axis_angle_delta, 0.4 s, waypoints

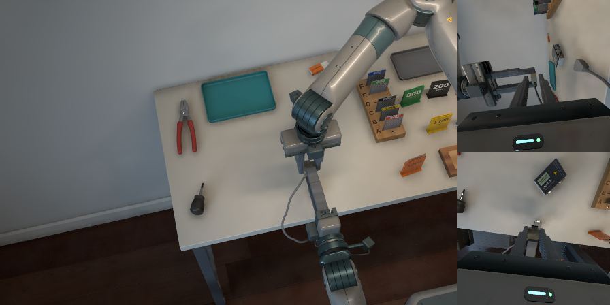R 449 -480 138, 0 0 -100, -100 0 0, 30. L 449 -454 133, -1 -100 -2, 0 2 -100, 27. Camera 665 144 1473, -2 -47 -88, -98 20 -8

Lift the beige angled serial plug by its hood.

right position: 0.0 0.0 0.0; gripper: 2.0
left position: 0.1 -1.6 0.0; rotation: 0.45 0.02 0.89 0.2
